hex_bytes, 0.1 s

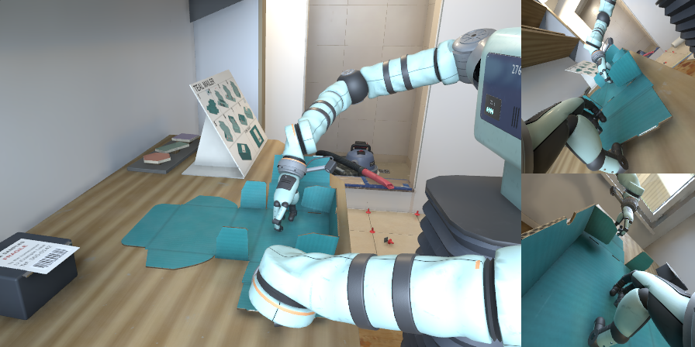R 56 415 773, -1 100 -1, -48 -1 -88, 26, tips 14 12 91, 13 65 91, 5 36 62. L 20 403 507, -6 95 30, 16 30 -94, 26, tips 14 -13 91, 13 -66 91, 5 -36 63. Base. Camera 416, 0 35 94, 100 0 0

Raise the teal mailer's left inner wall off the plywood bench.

800800800800800800A1880080080080080C7F38008008008007FF7F2800800800DCA800800800800800800800800800800800800
